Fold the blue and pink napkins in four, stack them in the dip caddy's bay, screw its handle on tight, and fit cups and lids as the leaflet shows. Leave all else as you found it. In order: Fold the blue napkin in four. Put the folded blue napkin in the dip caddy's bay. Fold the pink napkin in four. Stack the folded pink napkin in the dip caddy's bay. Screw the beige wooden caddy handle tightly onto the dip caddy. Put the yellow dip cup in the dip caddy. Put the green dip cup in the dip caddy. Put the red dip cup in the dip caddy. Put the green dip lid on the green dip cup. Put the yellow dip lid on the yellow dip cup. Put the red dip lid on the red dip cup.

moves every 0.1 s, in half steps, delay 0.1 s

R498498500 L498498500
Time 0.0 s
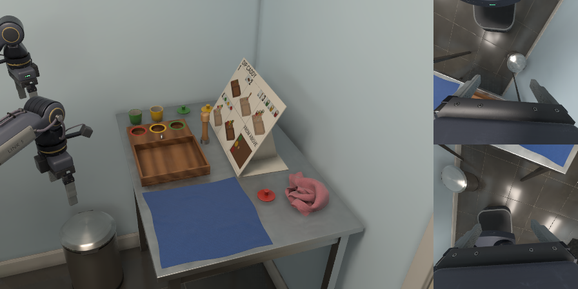C534 R401678457500600500564500423110e365628388 L357657533500600500436500577110e291631506

R498496500 L498496500
R498488500e500490500 L498488500e500490500
R498478498e500478500 L498478498e500478500
R498466498e500466500 L498466498e500464500
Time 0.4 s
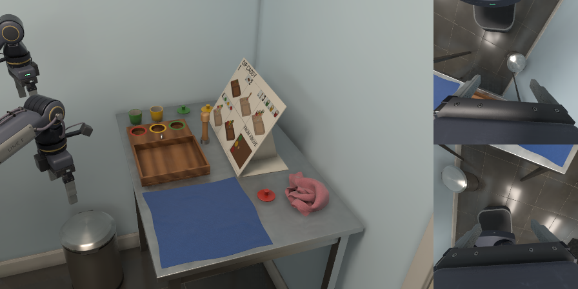C534 R402676457500600500564500423110e365627388 L357655533500600500436500577110e291630506

R498458498e500460500 L498458498e502460500
R498446500e502454502 L498446500e504456501
R498444500e502454502 L498444500e509454495
R498450500e502456502 L498450500e504456501
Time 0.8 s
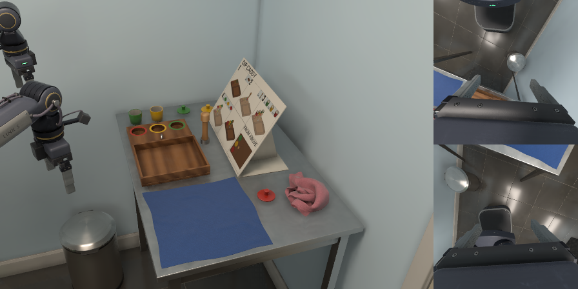C534 R401667457500600500564500424110e365619388 L357646533500600500436500577110e292622506

R498450500e500454502 L498450498e503454496
R498452500e500454502 L496452499e500454498
R498452500e500454500 L498452498e502454498
R498454498e502456500 L498454498e502456500
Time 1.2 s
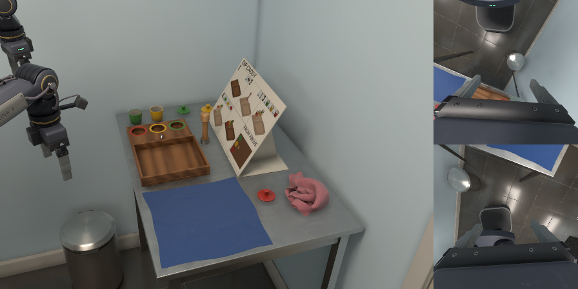C534 R401657457500600500564500424110e365609388 L357636533500600500436500577110e292613505

R498454498e500456500 L498454498e502456498
R498456498e500456500 L498456500e499458506
R498456500e500456500 L498456500e499458504
R498456500e502456502 L498456500e502456502
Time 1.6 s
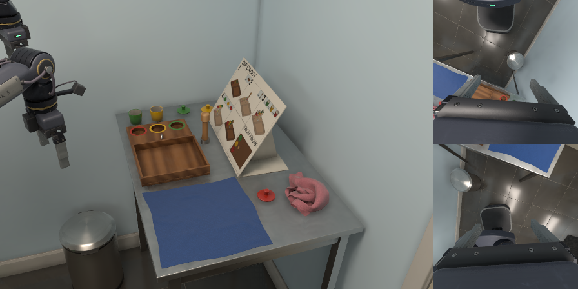C534 R401648457500600500564500423110e365600388 L357627533500600500436500577110e292603505

R498454500e500454502 L498454498e502456500
R498456498e500456500 L498456498e499458504
R498454500e502456500 L498454500e502456500
R498452498e502456500 L498452500e503454496
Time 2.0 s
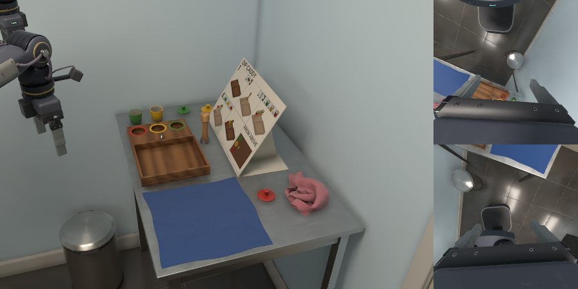C534 R402639457500600500564500424110e365591388 L357618533500600500436500577110e292594506

R498452500e500454502 L498452498e503454496
R498456498e500456502 L496454497e500456500
R498458500e500456500 L496456499e497458506
R498464500e500456500 L498464500e495458505
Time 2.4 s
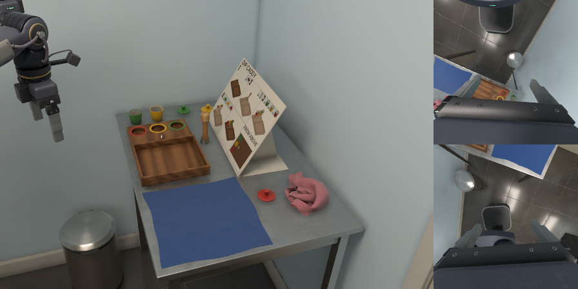C534 R402629457500600500564500423110e365581388 L357608533500600500436500577110e292585505

R496472499e500462500 L498474500e495462503
R496486497e500480500 L498486498e496478499
hold
hold
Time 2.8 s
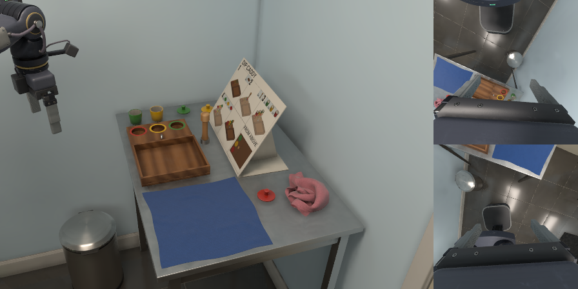C534 R401625457500600500564500424110e365574388 L357604533500600500436500577110e291577506

hold
R498496500
hold
B503500497
B513499489
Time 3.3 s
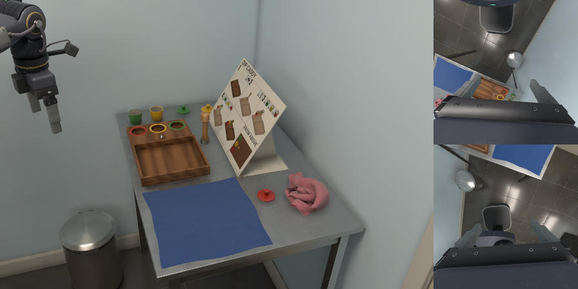C534 R402625457500600500564500423110e365574388 L357604533500600500436500577110e291577506

B527497478
B542495467
B552494459
B559493452
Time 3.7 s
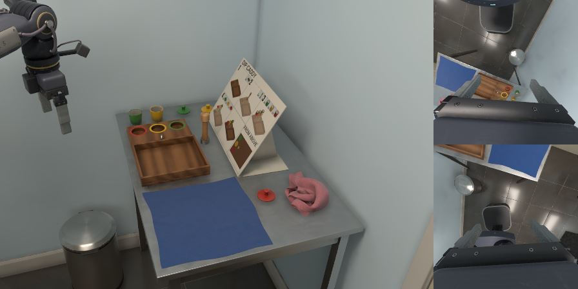C534 R410624456500600500560500420110e371574389 L370603535500600500440500580110e304577511

B561492451
B560492451
B556492455
B547494461
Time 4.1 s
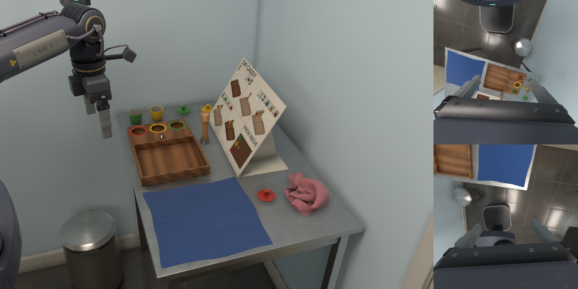C534 R436625453500600500548500413110e386574392 L407604537500600500452500587110e337577522

B534496472
B519498483
B510500491
B515503487
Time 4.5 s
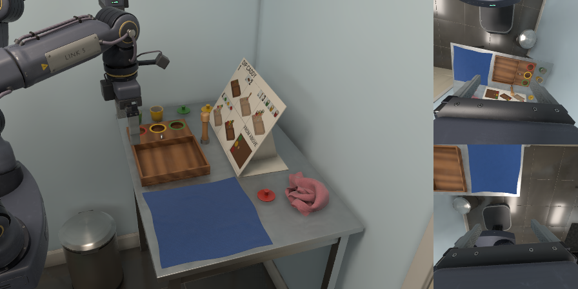C534 R450625448500600500541500409110e395574392 L429604534499600500459500591110e357577526

B529506476
B541508467
B541508467
B530505476
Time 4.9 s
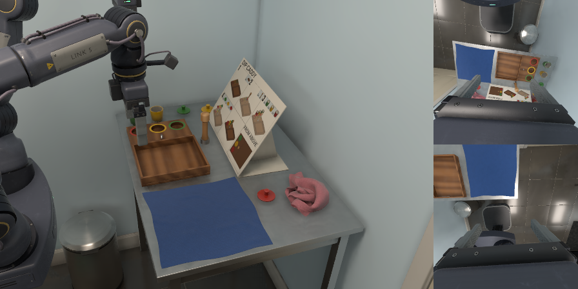C534 R458624447500600500535500406110e401574395 L441603534500600500465500594110e371577531

hold
B502500498
B499500500
B502501498
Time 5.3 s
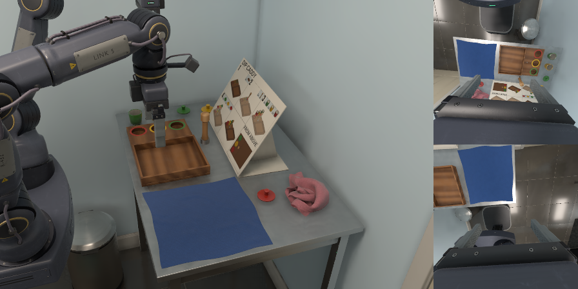C534 R464624447500600500531500405110e404574396 L452603534500600500469500595110e380577534

B504501497
B505501496
B505501496
B506501495
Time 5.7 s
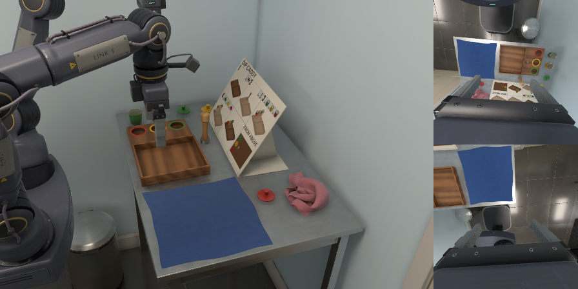C534 R466625447500600500530500405110e406574397 L454604535500600500470500595110e383577534

B507501494
B508502493
B508502493
B509502493
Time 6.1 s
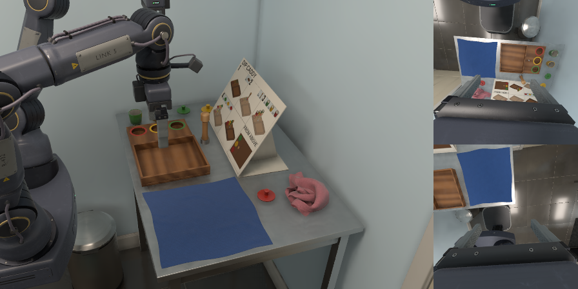C534 R468625446500600500529500404110e407574398 L457603534500600500471500596110e386577535

B510502492
B510502492
B510502491
B511502491
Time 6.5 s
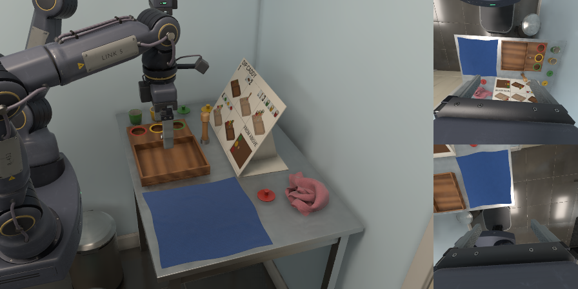C534 R471625446500600500527500404110e409574398 L462603534500600500473500596110e391577536

B511502491
B511502491
B511502490
B511502490
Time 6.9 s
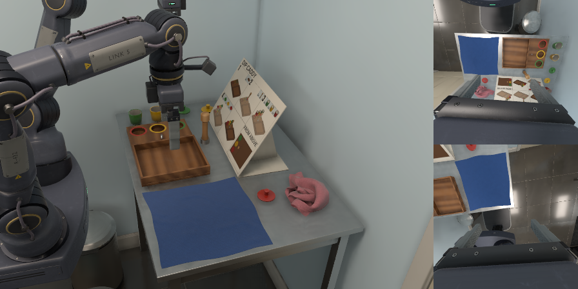C534 R474625445500600500524500403110e411574399 L468603533500600500476500597110e397577537

B511502491
B511502492
B511503491
B510503491
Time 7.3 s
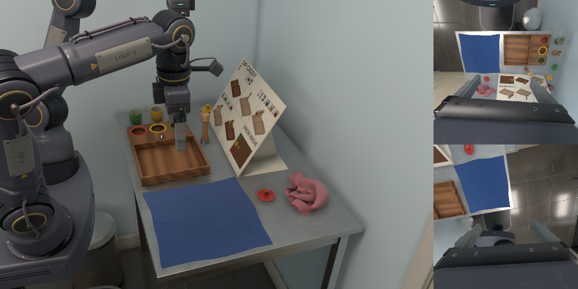C534 R478625444500600500522500402110e414574400 L474603532500600500478500598110e403577538

B510502491
B509501493
B509501493
B508502493
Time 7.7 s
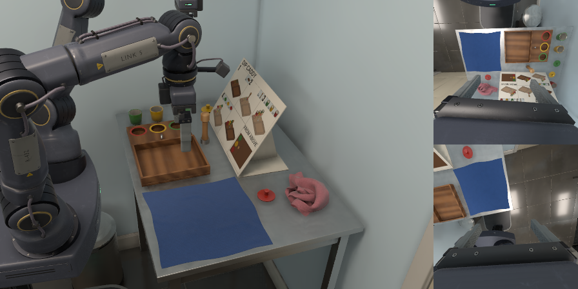C534 R481624443500600500519500402110e416574400 L479603532500600500481500598110e409577539

B508502493
B506502495
B506501496
B505501496
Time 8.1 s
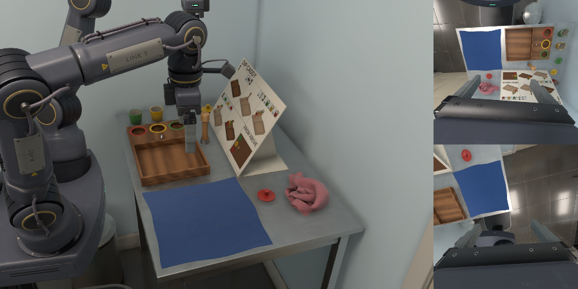C534 R484625442500600500517500402110e417574401 L484603531500600500483500598110e413577540

B504501496
B503501497
hold
hold
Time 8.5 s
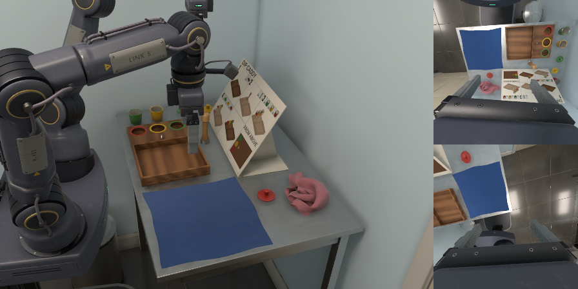C534 R485625442500600500516500401110e418574401 L486603530500600500484500599110e415577540

hold
hold
hold
hold
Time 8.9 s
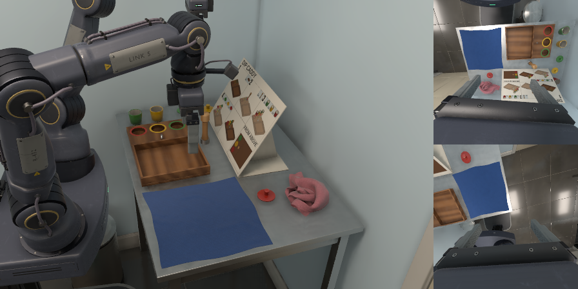C534 R485624442500600500516500401110e418574401 L486603530500600500484500599110e415577540

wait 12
R498500500500498500460 L498500500500500500460
R500504502500494500460 L496508497500506500460
R502514502500486500460 L495520495500512500460
R505538505500468500460 L495550491500524500500
R511564508500450500463 L494580487500536500460
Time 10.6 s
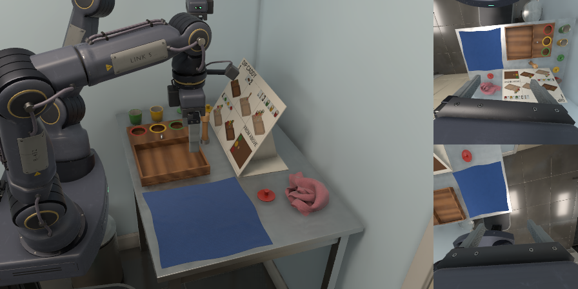C534 R486626442500600500521500402087e419574401 L486605530500600500488500599106e414577541

R516592513500436500500 L493612483500548500460
R518612513500426500500 L491632480500556498473
R518618513500424498500 L491638478500558498500
R518622513500422498500 L492640476500558500500
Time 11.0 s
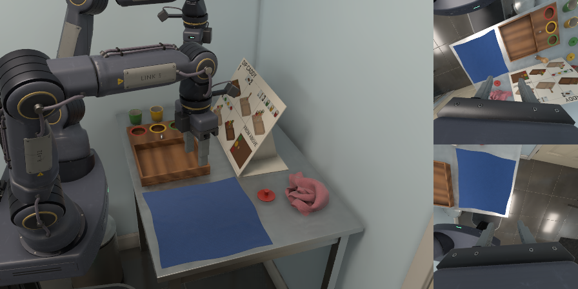C534 R489643444499600500559500419050e424575402 L485627527500600500519500598050e409576545

R518622513500422500500 L492644476500558500500
R520618514500422500500 L491640478498558500500
R518618513500422500500 L491640478498558500500
R518618513502424498500 L491638478500558500500
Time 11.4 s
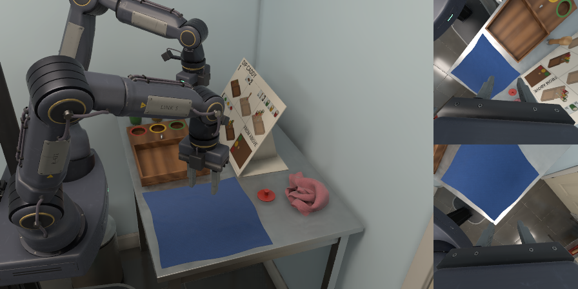C534 R493669447499600499593500463050e435579405 L484657522500600500557500582050e412578547

R520622515502428498500 L492644476500560500500
R522618516500436498500 L491640478500558498500
R520600515500452500500 L491630480498552498500
R516574511500468500500 L492610485498544498500
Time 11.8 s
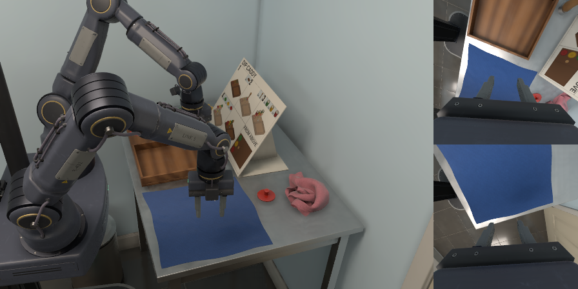C534 R498694450500600500599500513050e451588408 L483686518500600501586500551050e424584547

R509542506500482498500 L496580489500530500500
R502520502 L495550493500518500500
L497524495
R498500500500500500500 L498506500500502498500
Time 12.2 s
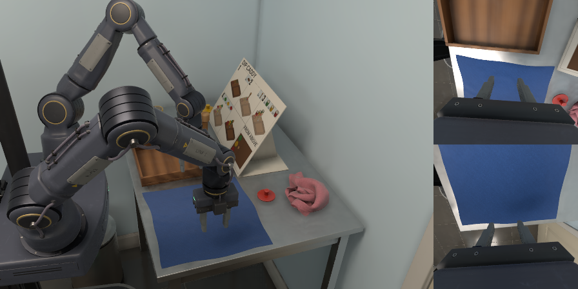C534 R500705452500600500596500529050e459594410 L482704515500600500595500530050e435590546

hold
hold
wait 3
R496496501
L496498499
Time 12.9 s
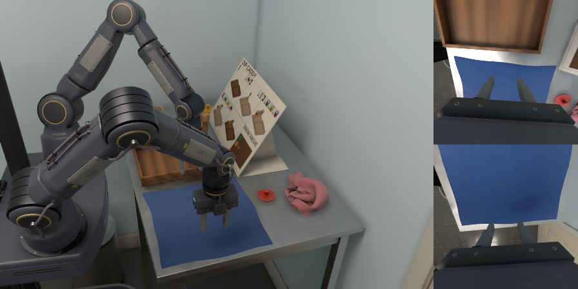C534 R500705452500600500596500529050e459594410 L482705515500600500596500529050e435591546

hold
L498498500
hold
R498502500 L498502500
R498516500 L498516500
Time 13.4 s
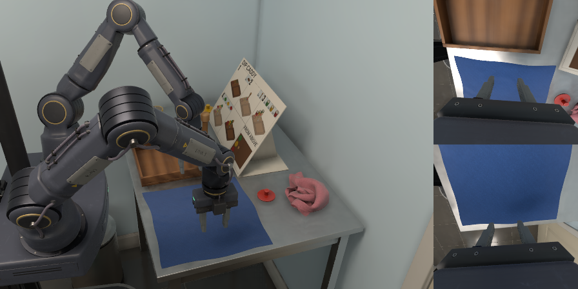C534 R500705452500600500596500529050e459594410 L482705515500600500596500529050e435591546

R500534498 L498534500
R502558498 L500558500
R504574499 L500574500
R504572499 L500572500
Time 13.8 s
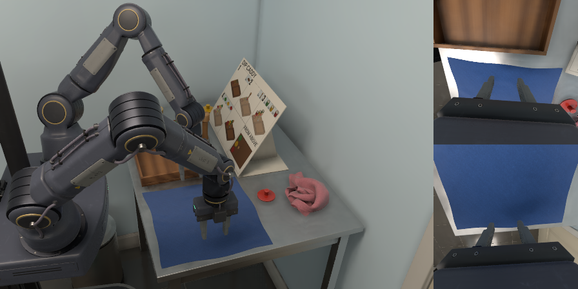C534 R501714452500600500596500529050e462597412 L482714515500600500596500529050e439594544

R502558498500498498500 L500558500
R500538500 L500538500500500500500
R498520500 L498520500
R498508500 L498508502
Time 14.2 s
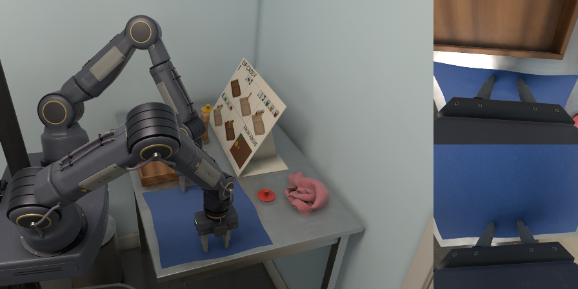C534 R501725452500600500596500530050e468604415 L482725515500600500596500529050e447601542

hold
hold
R498504500500500500490 L498504500500500500490
R498504500500500500490 L498504500500500500490
R498504502500500500490 L498504500500500500490
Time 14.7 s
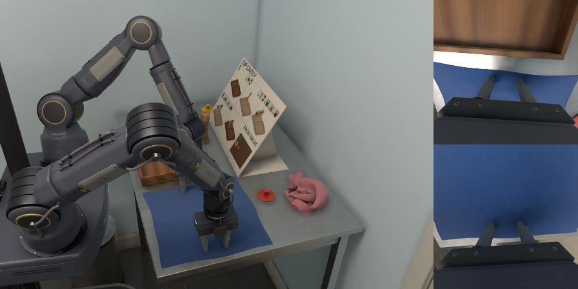C534 R501725452500600500596500530050e469605415 L482725515500600500596500529050e447601542

L498504500500500500490
R498504500 L496504501500500500490
R496504499500500500490 L496504499500500500490
R496504499500500500490 L498504500500500500490
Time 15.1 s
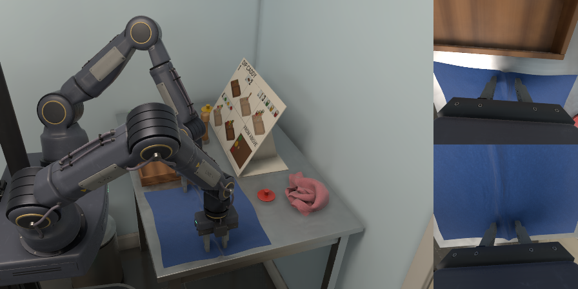C534 R501725452500600500596500530040e469605415 L482725515500600500596500529040e447601542

R496504499500500500490 L498504500500500500490
R498504498500500500490 L498504502500500500490
R498504498500500500490 L496504501500500500490
R498504498500502500490 L496504501500500500490
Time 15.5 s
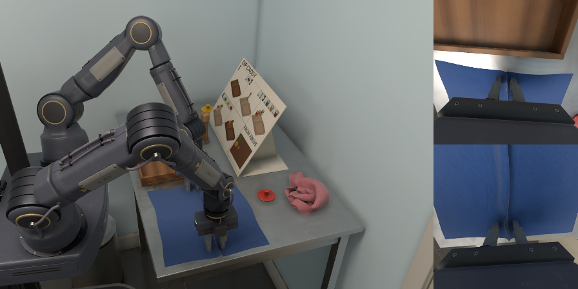C534 R501725452500600500595500530030e469605415 L482725515500600500596500529018e447601542

R498504498500502500490 L496504501500500500491
R498504500500500500490 L498504502500500500494
R496504499500500500492 L498504502500500500495
R496504499500500500494
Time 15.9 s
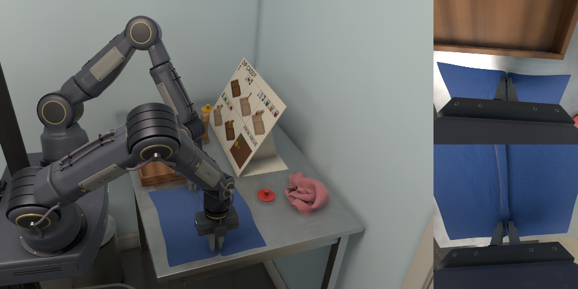C534 R502725452500600500596500529006e469605415 L482725515500600500596500529002e447601542

hold
hold
hold
R498504500500500500497 L496502501500500500497
R498502500 L496500501
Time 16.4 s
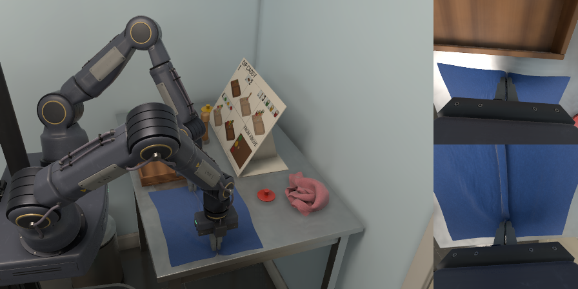C534 R501725452500600500596500529002e469605415 L482725515500600500596500529002e447601542

R496494497 L496492501
R496482497500500500504 L496480501500500502504
R492462499 L492462499
R488444498 L490444496
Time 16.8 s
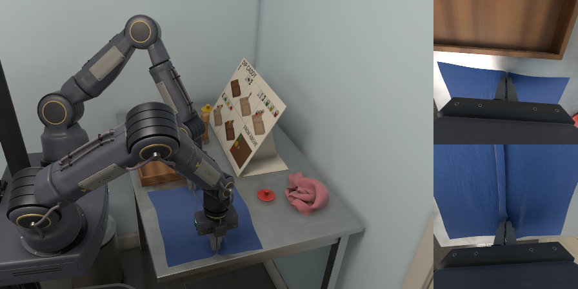C534 R501723452500600500596500529002e468604415 L482723515500600500596500529002e446600542

R483424495 L483424495
R479410494 L479410494
R473398491 L471400491
R465398490 L461398489
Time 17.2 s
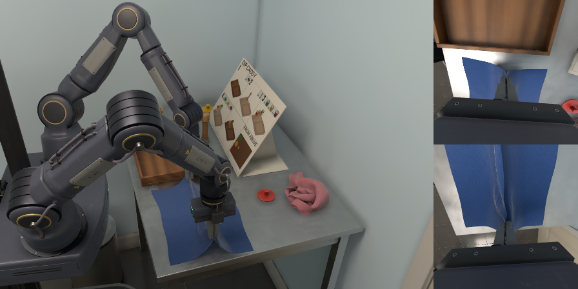C534 R499709451501600500596499529002e460595410 L479709514500600500596500529002e437592545

R454402486 L452402486500498500500
R444414484500498502500 L442414482
R442434482 L440434482
R446452483 L444452482
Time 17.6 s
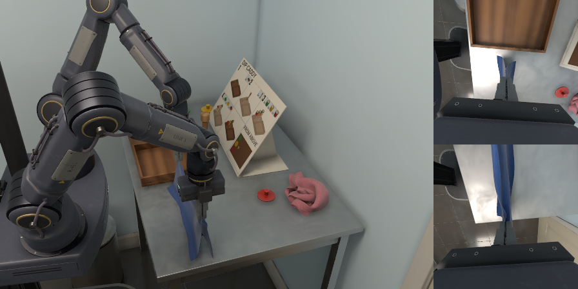C534 R490690448501600500596499530002e444584404 L470690511500600500595500530002e420581546

R456470486 L454470486
R465484490 L465484490
R481494495 L481494495
L492498499
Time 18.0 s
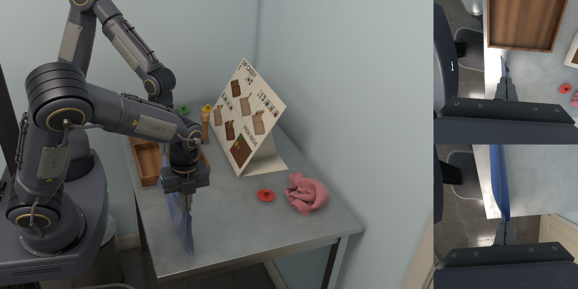C534 R481682445500600500595500530002e434579401 L461682508500600500595500530002e411577547

hold
hold
R498498500
hold
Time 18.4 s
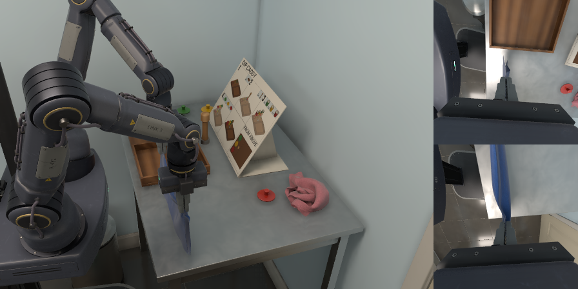C534 R480682445500600500595500530002e433579401 L460682508500600500595500530002e410577547

hold
R500500500 L498502500
R506510501500498500500 L506510501500498500500
R515522505498498502500 L515522505500498502500
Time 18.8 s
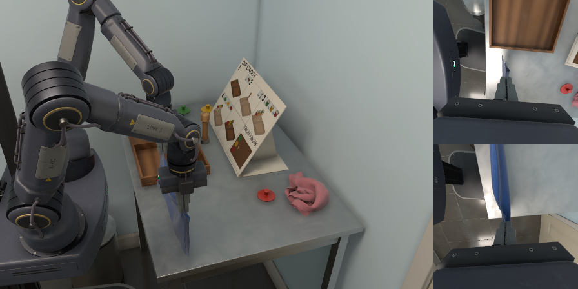C534 R480682445500600500595500530002e433579401 L460682508500600500595500530002e410577547

R535540512497500506500 L533540512497498506500
R550554517496500510500 L548556516496500510500
R563564521496500512500 L563564521496500512500
R569562522496500512500 L569562522496500513500
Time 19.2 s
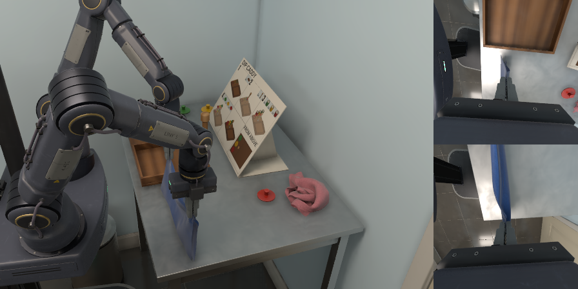C534 R487690447496600498595505531002e445584404 L466690510496600498595505531002e421581547

R571562524496500513500 L571562524496500513500
R573560524495500515500 L573562524495500515500
R571560524495500517500 L571562524493500517500
R569560522493500517500 L567560523493500517500
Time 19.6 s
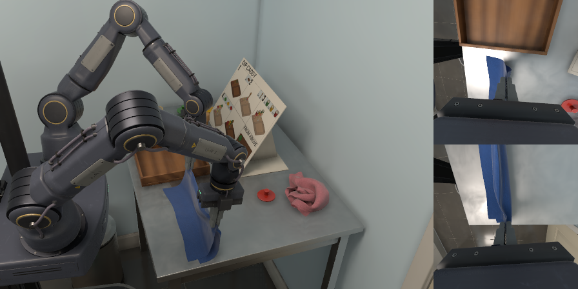C534 R502703452485599495594516530002e464599412 L482703515485599495594516531002e439594548

R565560521493500517500 L563560523493500519500
R559556520493500517500 L558556518495500517500
R548546516495500515500 L548548514495500515500
R536540512496500513520 L538540513496500513520
